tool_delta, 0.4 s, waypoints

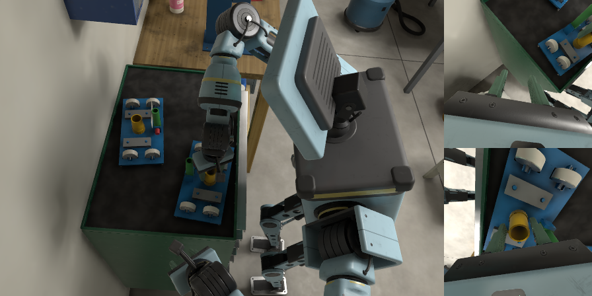R 35 962 522, -2 100 1, -90 -1 -44, 50. L -33 898 238, -34 83 45, 81 1 58, 44. Base. Camera 1023, 6 84 54, 100 -7 0

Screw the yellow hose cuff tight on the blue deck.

R500501460500500501540 L499500501500500500500
